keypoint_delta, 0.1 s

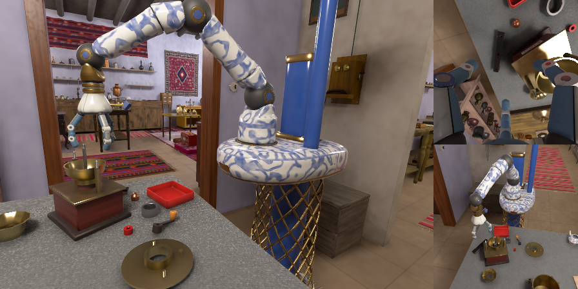R -364 162 698, 1 100 -1, -21 -1 -98, 106, tips 0 -61 147, 53 30 147, -52 30 147. Base. Camera 1140, 1 22 98, 100 -4 0

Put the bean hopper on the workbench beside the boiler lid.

R504450470524499500481501503t500498500i502501500m498501500 B500500500
